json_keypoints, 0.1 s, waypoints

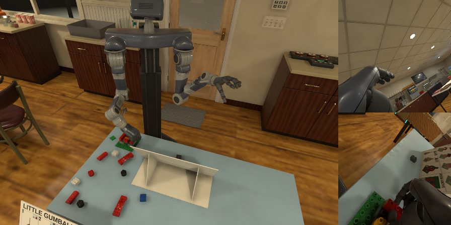R 348 -128 36, -2 -1 -100, 37 93 -1, 4, tips 20 33 105, 18 59 107, 6 45 62, -11 43 56, -22 42 51. L 465 390 449, 90 24 -37, -36 -9 -93, 96, tips 15 12 123, 21 -106 124, 4 -106 125, -13 -107 122, -28 -104 102. Base. Camera 1245 -9 955, -78 9 -61, 10 99 3
{"right": {"points": [350.4, -127.6, 156.1, 343.8, -139.6, 36.2, 352.8, -117.1, 35.9], "thumb": [19.8, 33.0, 105.4], "index": [18.3, 59.1, 107.0], "middle": [6.4, 45.4, 62.4], "ring": [-10.5, 43.0, 56.1], "little": [-21.7, 41.7, 50.9]}, "left": {"points": [357.2, 360.6, 493.5, 443.7, 384.1, 394.9, 485.6, 395.1, 502.5], "thumb": [15.0, 12.0, 123.1], "index": [21.1, -105.7, 124.2], "middle": [4.0, -106.2, 125.3], "ring": [-12.5, -106.9, 121.6], "little": [-28.2, -104.4, 102.2]}, "base": [0.0, 0.0, 0.000]}

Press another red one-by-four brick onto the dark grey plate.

{"right": {"points": [351.7, -127.9, 158.0, 344.0, -139.0, 38.2, 352.6, -117.7, 37.9], "thumb": [19.3, 32.0, 105.6], "index": [18.4, 59.1, 107.2], "middle": [6.5, 45.0, 62.7], "ring": [-10.8, 43.3, 55.9], "little": [-21.1, 41.3, 51.3]}, "left": {"points": [359.3, 361.2, 493.9, 445.1, 384.4, 394.7, 487.9, 395.2, 502.0]}, "base": [0.5, 0.1, 0.001]}
